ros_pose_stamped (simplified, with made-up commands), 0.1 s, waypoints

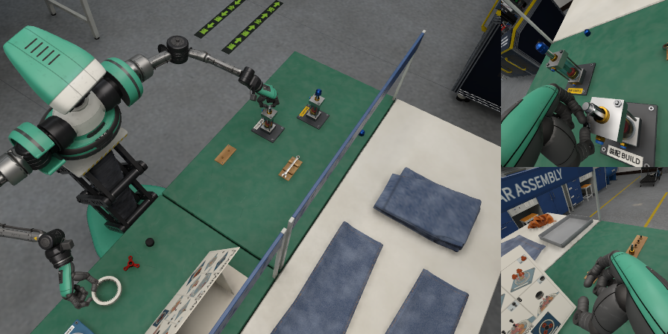R 532 -442 272, 69 27 -67, 35 -94 -1, 6, tips 17 32 106, 18 62 108, 7 43 74, -9 40 66, -22 39 59. L 478 638 128, -1 0 -100, -75 -66 1, 0, tips 17 -35 106, 19 -56 108, 7 -44 66, -10 -41 59, -21 -41 53. Base. Camera 1123 -468 1574, -30 45 -84, 82 57 2
right_pose: {position: {x: 0.5321, y: -0.4417, z: 0.2719}, orientation: {x: -0.900, y: -0.160, z: -0.399, w: 0.078}}
right_gripper: {position: 0.0063}
right_thumb: {thumb_x: 0.0168, thumb_y: 0.0316, thumb_z: 0.1059}
right_index: {index_x: 0.0178, index_y: 0.0624, index_z: 0.1080}
right_middle: {middle_x: 0.0067, middle_y: 0.0434, middle_z: 0.0741}
right_ring: {ring_x: -0.0095, ring_y: 0.0403, ring_z: 0.0656}
right_little: {little_x: -0.0216, little_y: 0.0393, little_z: 0.0591}
left_pose: {position: {x: 0.4776, y: 0.6379, z: 0.1282}, orientation: {x: 0.912, y: -0.411, z: -0.006, w: 0.002}}
left_gripper: {position: 0.0000}
left_thumb: {thumb_x: 0.0168, thumb_y: -0.0351, thumb_z: 0.1060}
left_index: {index_x: 0.0186, index_y: -0.0556, index_z: 0.1078}
left_middle: {middle_x: 0.0067, middle_y: -0.0439, middle_z: 0.0658}
left_ring: {ring_x: -0.0096, ring_y: -0.0412, ring_z: 0.0588}
left_little: {little_x: -0.0213, little_y: -0.0406, little_z: 0.0533}
base: {forward: 0.0000, left: 0.0000, turn_left: 0.000}

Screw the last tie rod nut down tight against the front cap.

right_pose: {position: {x: 0.5324, y: -0.4422, z: 0.2713}, orientation: {x: -0.899, y: -0.162, z: -0.400, w: 0.078}}
right_gripper: {position: 0.0069}
right_thumb: {thumb_x: 0.0159, thumb_y: 0.0315, thumb_z: 0.1059}
right_index: {index_x: 0.0176, index_y: 0.0626, index_z: 0.1083}
right_middle: {middle_x: 0.0067, middle_y: 0.0435, middle_z: 0.0743}
right_ring: {ring_x: -0.0095, ring_y: 0.0404, ring_z: 0.0652}
right_little: {little_x: -0.0214, little_y: 0.0393, little_z: 0.0584}
left_pose: {position: {x: 0.4790, y: 0.6370, z: 0.1268}, orientation: {x: 0.829, y: -0.560, z: 0.000, w: 0.003}}
left_thumb: {thumb_x: 0.0183, thumb_y: -0.0427, thumb_z: 0.1021}
left_index: {index_x: 0.0206, index_y: -0.0464, index_z: 0.1028}
left_middle: {middle_x: 0.0067, middle_y: -0.0442, middle_z: 0.0658}
left_ring: {ring_x: -0.0095, ring_y: -0.0411, ring_z: 0.0588}
left_little: {little_x: -0.0211, little_y: -0.0407, little_z: 0.0532}
base: {forward: 0.0000, left: 0.0001, turn_left: 0.000}
